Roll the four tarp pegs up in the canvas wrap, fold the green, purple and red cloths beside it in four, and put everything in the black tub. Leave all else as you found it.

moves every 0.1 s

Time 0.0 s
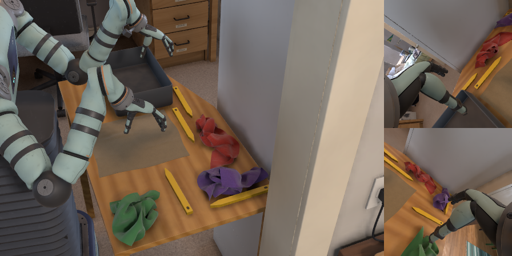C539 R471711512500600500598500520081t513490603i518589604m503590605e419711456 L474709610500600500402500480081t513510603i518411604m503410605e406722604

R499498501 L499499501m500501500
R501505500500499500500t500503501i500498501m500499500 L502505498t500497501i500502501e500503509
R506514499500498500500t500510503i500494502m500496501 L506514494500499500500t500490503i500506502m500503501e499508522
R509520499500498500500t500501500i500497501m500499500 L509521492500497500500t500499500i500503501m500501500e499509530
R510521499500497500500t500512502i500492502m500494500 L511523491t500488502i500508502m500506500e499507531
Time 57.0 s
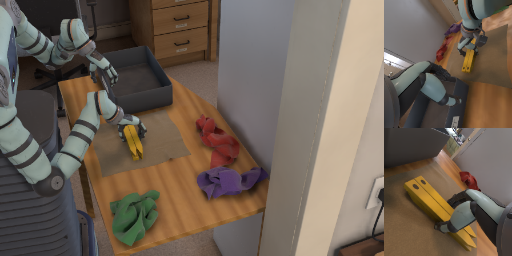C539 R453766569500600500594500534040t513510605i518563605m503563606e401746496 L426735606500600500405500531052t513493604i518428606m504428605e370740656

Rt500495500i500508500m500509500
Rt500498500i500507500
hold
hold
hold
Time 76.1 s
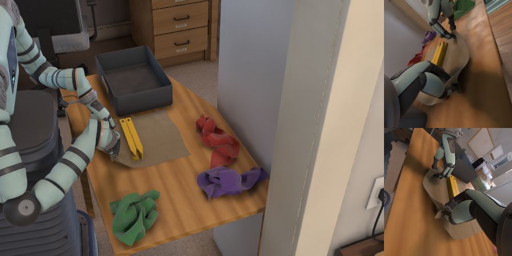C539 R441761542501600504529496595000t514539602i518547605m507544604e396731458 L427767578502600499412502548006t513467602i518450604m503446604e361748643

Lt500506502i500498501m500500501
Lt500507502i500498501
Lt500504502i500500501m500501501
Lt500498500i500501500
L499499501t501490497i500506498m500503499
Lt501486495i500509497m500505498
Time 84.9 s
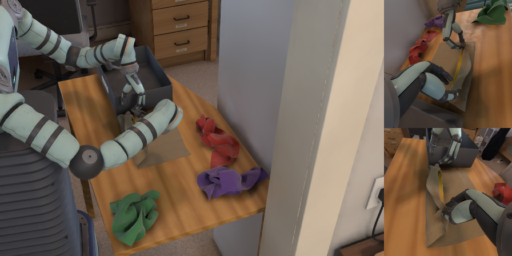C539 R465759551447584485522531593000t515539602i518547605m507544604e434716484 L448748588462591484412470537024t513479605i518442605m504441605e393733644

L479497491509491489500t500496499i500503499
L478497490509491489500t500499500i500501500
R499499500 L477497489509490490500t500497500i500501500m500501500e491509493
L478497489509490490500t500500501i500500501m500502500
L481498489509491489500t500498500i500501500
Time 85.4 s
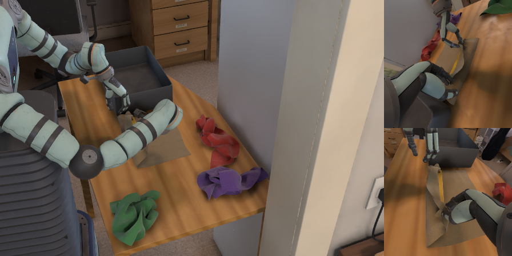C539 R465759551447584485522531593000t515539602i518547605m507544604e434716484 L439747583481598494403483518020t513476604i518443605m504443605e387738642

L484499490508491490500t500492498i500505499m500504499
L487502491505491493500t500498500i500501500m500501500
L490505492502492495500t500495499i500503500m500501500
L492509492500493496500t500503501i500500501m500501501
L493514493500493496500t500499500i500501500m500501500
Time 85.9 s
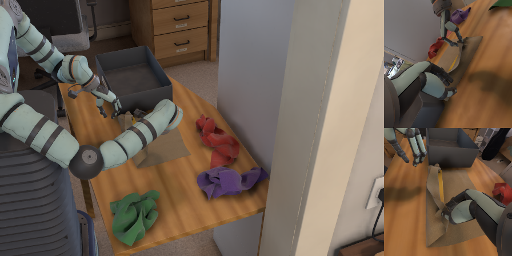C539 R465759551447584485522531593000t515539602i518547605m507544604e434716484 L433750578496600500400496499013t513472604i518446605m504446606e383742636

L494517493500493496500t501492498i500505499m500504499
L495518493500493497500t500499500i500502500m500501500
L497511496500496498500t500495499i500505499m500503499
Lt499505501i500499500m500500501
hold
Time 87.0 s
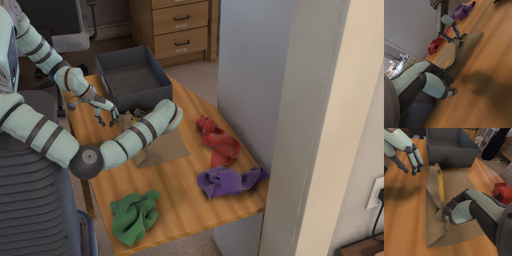C539 R465759551447584485522531593000t513538602i516548605m504544604e434716484 L432757576500600500400500492012t512473604i518449606m504448605e380743636

Rt499490503m500505501
Rt499494501i501503500m500504500
Rt500496500i500504500m500504500
R499498500
Rm500501500
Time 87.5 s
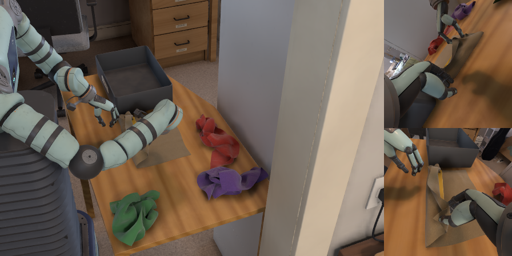C539 R465759551447584485522531593013t513527605i518552605m503552605e434716484 L432757575500600500400500492012t512473604i518449606m504448605e380743636

Rt500498500i500502500m500502500
R499498501t500497500i500503500m500503500
R500497501t500497500
hold
Rt500497500i500502500m500502500
Rt500496500i500504500m500504500
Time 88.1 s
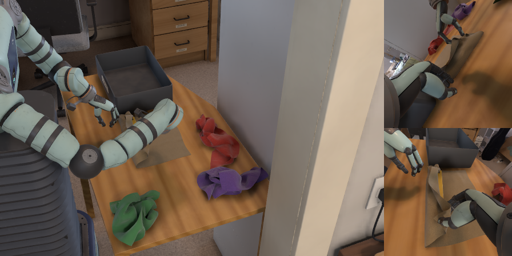C539 R466758551447584485522531593021t513523605i518556605m503556605e434716484 L432757575500600500400500492012t512473604i518449606m504448605e380743636

R499496500t500498500i500502500m500502500
R499492500t500497500i500503500m500503500
R500487500
R500482499i500502500
R500479498t500498500i500502500m500502500
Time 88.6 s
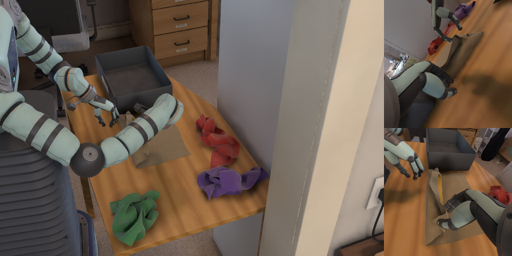C539 R466752551448584485522531593028t512519605i518560605m503560605e435713483 L432757575500600500400500492012t512473604i518449606m504448605e380743636

R500482498m500501500
R500486499t500501500i500499500m500499500
R496492498501502494500t500501500e495503492
R491496497502504488500t500502500i500498500m500498500e486511483
R484497496503505485500t500504499m500499500
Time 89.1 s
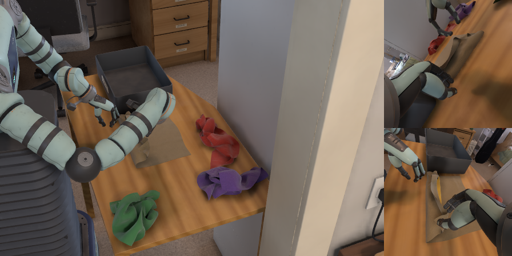C539 R464748550457590488529526592026t512520605i518559605m503559605e433713478 L432757576500600500400500492012t512473604i518449606m504448605e380743636

R479498495503504485500t501510498i500495499m500498499
R476498495503504485500t500501500i500499500m500500501
R475498495503505486500t501507498i500495499m500497499
R475499495503504486500t500498501i500500501m500499501 L499499500501503497500m500501500
R476499495503504485500t500501500i500499500m500499500 L499499500503506495500i500501499m500499500
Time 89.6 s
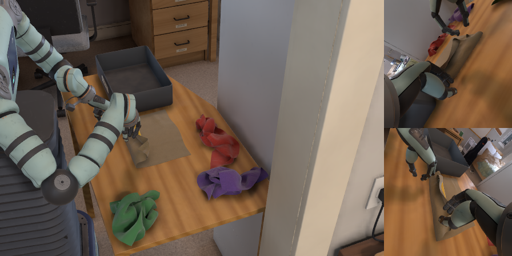C539 R453748547484599497542510590018t513526604i518555605m503557605e420719464 L432757575503600502400503495012t512473604i518449606m504448605e381743637

R480498496503505485500t501511497i500493498m500496499 L499499501504507494500t501496499i500504499m500501500
R484499497503505486500t500501501i500497500m500495500 L500500500503508494500t500499500i500501500
R487501499503504488500t500503499i500497499m500498499 L501501500503508494500t501496499i500502500e512488515
R491503502503504490500t499495502i500503502m500500501 L501501501503507494500t500500501i500499500m500501500
R492507504504504491500t500499500i500501500m500499500e475520503 L501501500503507494500t500497499i500502499
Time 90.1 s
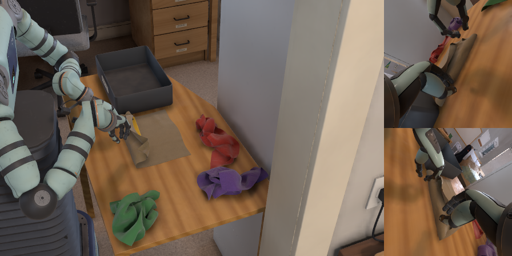C539 R447749546506600503549495587010t513529603i518552604m503553605e407726459 L432758575514599507401513508007t513470604i518451605m504449605e386738644

R492510506504504491500t501508497i500495498m500496499 L501501500503508494500t500501500i500500501m500501500
R492513508504504490500t500501501i500497500m500497500 L501501500503508494500t500497499i500502500
R493515509504504490500t500506498i500496499m500498499 L501501500503507494500t500501501i500500501m500502500
R493516510504504490500t499495502i500503502m500500501 L502502500504507494500t500497500i500503499
R494516510503503491500t500499500i500501500 L502502501503507495500t500501501i500499500
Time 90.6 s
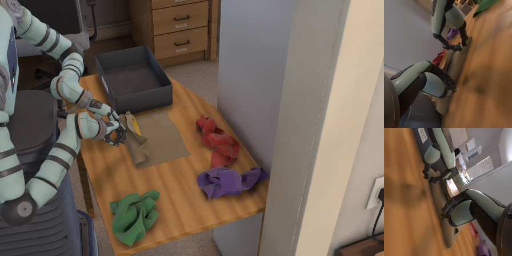C539 R444757550524597509553479582004t513533603i518549604m503550604e391737463 L434759575526596511406523523005t513469604i518452605m504451605e390733649

R496509507502502494500t501510497i499493498m500496499 L501500501502505497500i500499500
Rt500499501i500499500m500498500
R500499500t500504499i500497499m500498499 L499499500
Rt501511495i500492497m500495498
R500499500t500498500i500501500m500500501 L500499500
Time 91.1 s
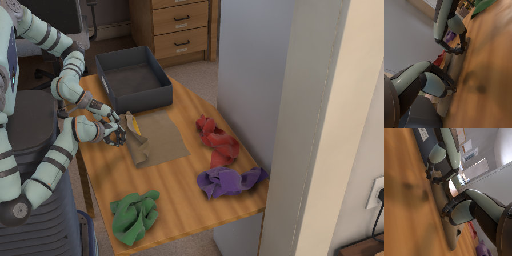C539 R443759552529595511554475580000t513538602i518545603m503546603e386740464 L435760575529595511407525528005t513470605i518452605m504452605e391731651

R506499504t500503499i500499500m500499500 L507498503e507493503
R514498507t500493503i500503502m500503502 L515498505
R517498509m500502501 L518499505
R517499509 L517499505
R515499507 L516498505
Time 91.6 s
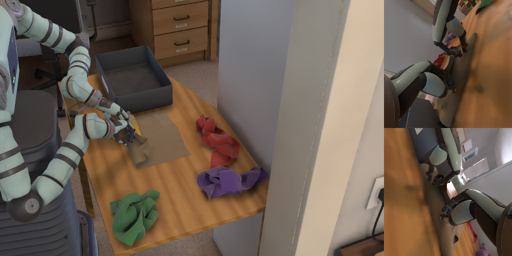C539 R451760556529595510554475581005t513531604i518549606m503548605e393740468 L443760578529595511407525528005t513470605i518452605m504452605e395727653

R513498506 L515498505
R512498506500500501500 L514498505499500501500e508489504
R512498506499500503500 L514498504499500502500e509488504
R512498506499500503500 L514499504499500503500e508490502
R512499506499500503500 L514499504498500503500e507491502
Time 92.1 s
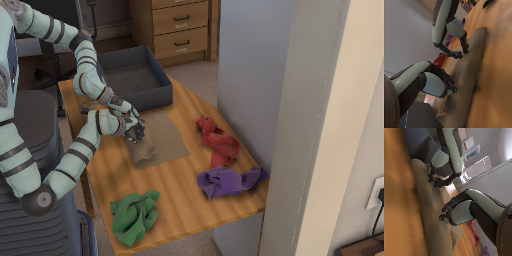C539 R458759559526596509554478581005t513531605i518549606m503548605e401739472 L451760580525596510406522527005t513469604i518452605m504452605e399722654

R511499506499500503500 L513499504498500503500
R510498505499500503500 L511499504499500503500t500501500
R509498504499500503500 L509499504499500503500
R508499502499501503500 L506499504499499503500
R507499500499503504500 L504499506498497504500
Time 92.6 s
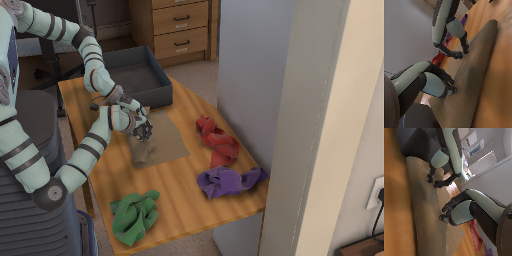C539 R464760561519598507557483581005t513531605i518549606m503548605e407737476 L457760582519598508405516526006t513470605i518452605m504452605e401718655

R507499497499506505500 L502499508497494505500
R508500493499507506500 L500500512497493505500
R508500490499508506500 L499501514497492505500
R507501488498508506500 L499501515497492505500t499500500
R507501487498508506500 L498500514497492505500
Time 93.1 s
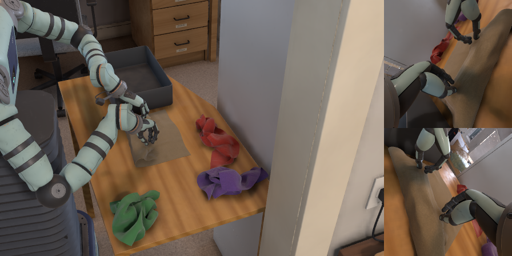C539 R468760557510599503568491573005t513531604i518549606m503548605e410736477 L457761588509599504401509513006t513470604i518452605m504452605e399718658

R506500488499508505500t499498500 L498500512498492504500e498498505
R506500489499509503500 L498500511499491503500
R506500489499510502500 L497500510499490503500
R505500488499510502500 L497500510499490503500
R505499488499510503500t500501500 L498500509499490502500
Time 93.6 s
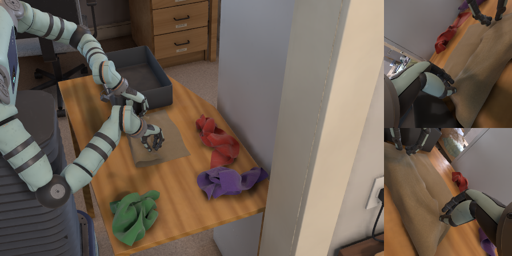C539 R471761550503600501580497560006t512529604i518549606m503548605e410736477 L456762594502600501400502495006t512470604i518451605m504452605e398719659

R505499489499509503500t500501500 L498499508499491502500
R502499493500506501500 L498499505499494502500
R500499498500502500500
hold
R499498500
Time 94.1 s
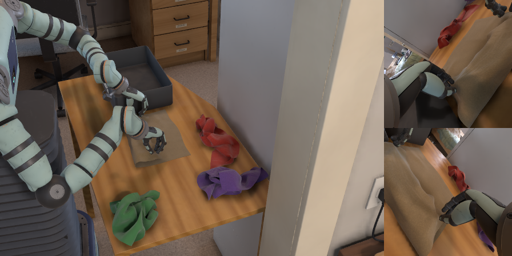C539 R473762547500600500585500553006t513530604i518549606m503548605e410736477 L455762596499600500401499486006t512470604i518451605m504452605e397720659

R499497500t500498500i500502500m500503500 L500497500t500502500i500498500m500497500
R500492501 L501492500
R502487502t500498500 L503487500t500503500i500497500
R504487503t500496500i500503500m500503500 L505487500t500503500i500497500m500497500
R505490504t500498500m500502500 L507490500
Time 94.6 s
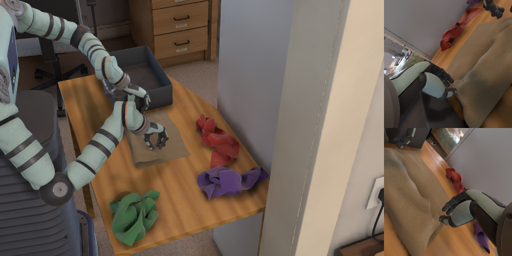C539 R475757548500600500585500553012t512527604i518552606m503552605e412735478 L457757596499600500401499486013t512474604i518448605m504448605e398719659

R507494506t500495500i500505500m500505500 L509494500500500499500t500505500i500495500m500495500
R510497507500501500500t500498500i500502500m500502500 L511497501t500503500i500498500m500498500
R513498509500501499500t500494500i500506500m500506500 L514499501500499499500t501506500i500494500m500494500
R515499511501501499500t500498500i500502500m500501500 L517499501t501502500i500498500m500498500
R517499512501501499500t500493500i500507500m500506500 L519499501500499499500t500506500i500493500m500494500e509493494
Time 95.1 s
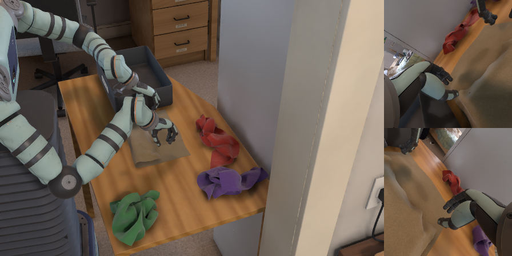C539 R482757553501600501586499552023t512522605i518557606m503557605e417733483 L466757596500600500401500485024t513479604i518442605m504442605e401717657

R517499512500501499500t501498500i500502500m500501500 L519500502t500502500i500498500m500498500e509493494
R515500512500501499500t501493500i500506500m500506500 L518499502500499499500t500507500i500493500m500493500e508495494
R513500510t500498500i500501500m500501500 L515499502500499499500t500502500i500498500m500498500e506497494
R510500507501501499500t500494500i500506500m500506500 L511500501500499498500t500507500i500494500m500494500e504498495
R506500505501501499500t500493500i500507500m500507500 L506501501t500506500i500495500m500494500
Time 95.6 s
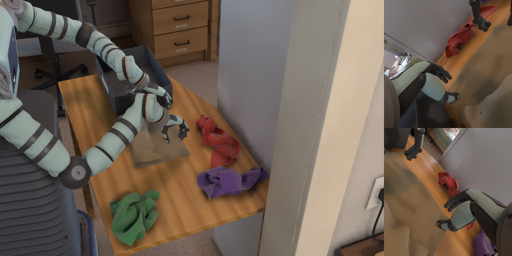C539 R489758558501600501586498550036t513515605i518564606m503564606e422731490 L474758597502600500401502483038t512486605i518435605m503435605e405714654

R502503503 L502503500m500495500
R500506501 L500506500
R499509500 L499509500i500499500
R499510499 L498511500
R499506499 L499507500
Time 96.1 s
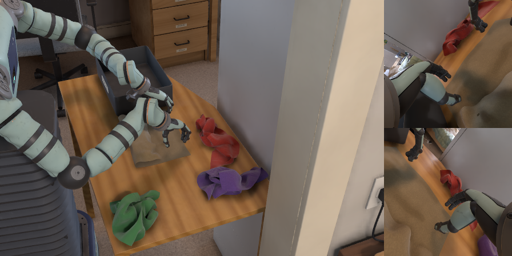C539 R490763558502600501587498550046t513510605i518569606m503569605e421732491 L475763597502600500401502483046t512490604i518432605m503431605e404716653

hold
R498499500
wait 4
R499498500
hold
hold
R499502500 L499502500
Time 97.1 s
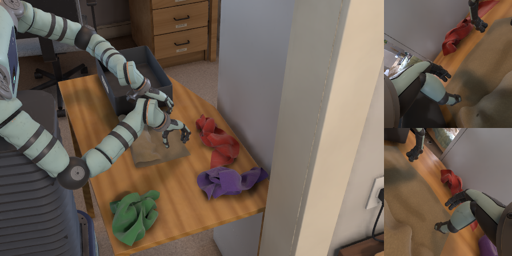C539 R490763558502600501586498550046t513510605i518569606m503569605e421732491 L475763597502600500401503483046t512490604i518432605m503431605e404716653

R499506500 L499506500
R499506500 L498507500
R499505500 L498505500
R499505500 L499504500
R499503500 L499503500
